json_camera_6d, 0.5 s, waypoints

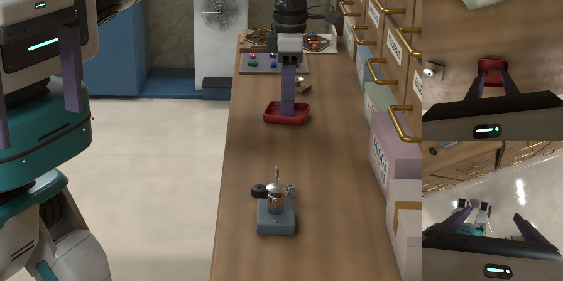R -223 -28 912, 1 92 40, -49 35 -79, 128. L 156 -65 1444, 1 92 40, -6 40 -91, 44. Camera 1400, -1 -92 -40
{"right": {"position": [-0.223, -0.028, 0.912], "rotation": [0.870, 0.187, -0.456, -0.492, 0.355, -0.795], "gripper": 0.128}, "left": {"position": [0.156, -0.065, 1.444], "rotation": [0.998, 0.016, -0.062, -0.064, 0.400, -0.914], "gripper": 0.044}}

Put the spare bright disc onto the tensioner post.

{"right": {"position": [-0.223, -0.028, 0.912], "rotation": [0.871, 0.187, -0.455, -0.492, 0.355, -0.795], "gripper": 0.128}, "left": {"position": [0.164, -0.124, 1.461], "rotation": [0.998, 0.016, -0.063, -0.064, 0.399, -0.915], "gripper": 0.044}}
